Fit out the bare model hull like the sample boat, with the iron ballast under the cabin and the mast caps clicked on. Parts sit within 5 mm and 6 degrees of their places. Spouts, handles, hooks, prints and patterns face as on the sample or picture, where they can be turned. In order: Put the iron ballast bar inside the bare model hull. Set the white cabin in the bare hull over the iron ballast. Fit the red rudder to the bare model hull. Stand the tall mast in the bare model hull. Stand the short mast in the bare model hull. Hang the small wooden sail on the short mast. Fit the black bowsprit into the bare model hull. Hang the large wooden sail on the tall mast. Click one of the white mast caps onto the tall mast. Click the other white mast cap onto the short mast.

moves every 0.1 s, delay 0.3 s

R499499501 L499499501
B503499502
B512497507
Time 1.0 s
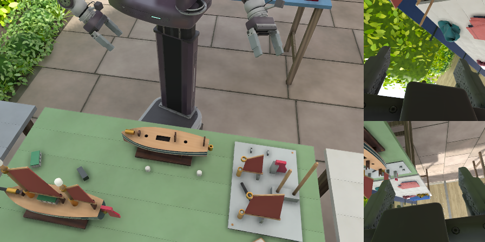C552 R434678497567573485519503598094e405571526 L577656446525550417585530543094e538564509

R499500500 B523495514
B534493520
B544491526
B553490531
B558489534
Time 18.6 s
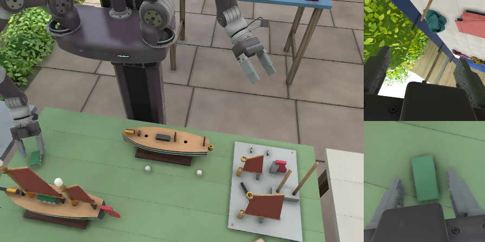C552 R348749401514581442403499475064e343634439 L567656418548550428568530567094e512563467

hold
hold
R500499501500500500460
R500499501500500500460
R500499501500500500460
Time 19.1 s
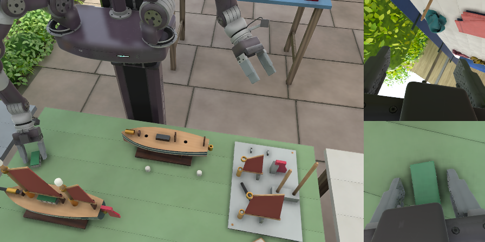C552 R349752399514580442403499475064e344638438 L567656418548550428568530567094e512563467

R500499501500500500490
R500499500500500500490
R500500500500500500490
hold
R500499501
hold
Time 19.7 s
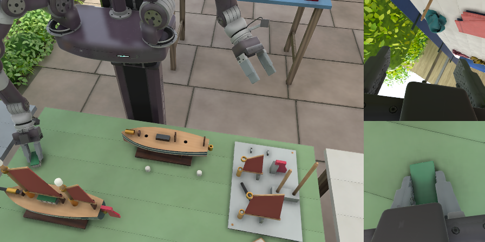C552 R349752399514581442403499475033e344637437 L567656418548550428568530567094e512563467

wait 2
R501491501
R503482502500499500500
R514476505500495500500
R527473507500492500500
R540475506500489499500
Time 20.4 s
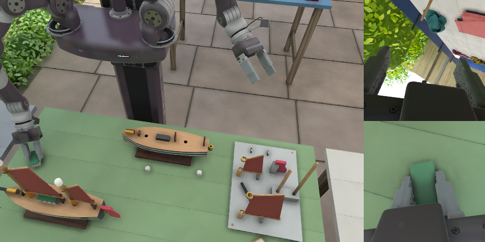C552 R349750399514581443403499475033e344636437 L567656418548550428568530567094e512563467

R548478503500488499500
R552482501500487499500
R552484500500487499500
R553486499499487499500
R554487499499487499500
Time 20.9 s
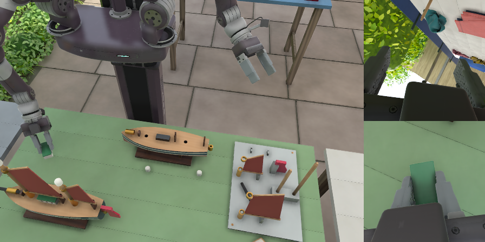C552 R368737401523581446409499459033e353623434 L567656418548550428568530567094e512563467

R553488499500487499500
R554488499500487499500
R553489498500487499500
R553490499500487499500
R554490499500487499500
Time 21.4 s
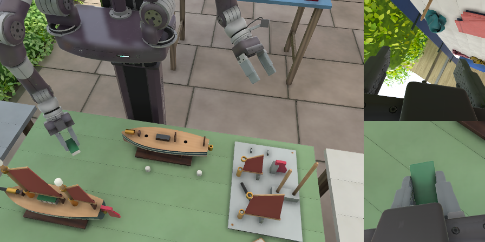C552 R397730400535581453421499439033e373616428 L567656418548550428568530567094e512563467

R554490499499487499500
R553491500499487499500
R553491501500487499500
R553492503500487500500
R553493504500487500500
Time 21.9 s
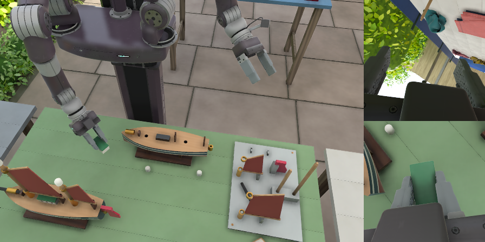C552 R426725400545581462437499422033e396611427 L568656418548551428568530567094e512563467

R554493505500487499500
R553494507500487499500
R553494510500487499500
R552496514500487499500
R548499517500488499500
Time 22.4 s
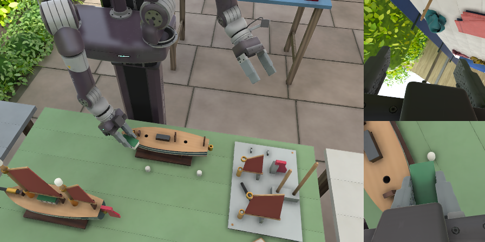C552 R455722401553581474457499410033e415608430 L568656418548551428568530567094e512563467

R542502520500489499500
R530506518500491499500
R517508513500494500500
R507505507500497500500
R502501503
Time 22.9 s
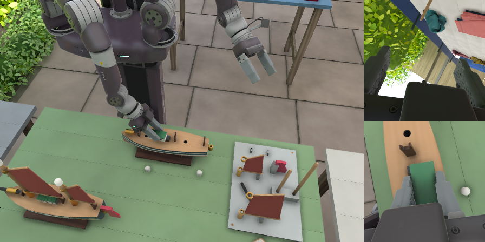C552 R481721410557581486478499403033e431610435 L568656418548551428568530567094e512563467

hold
hold
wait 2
R498499500
hold
hold
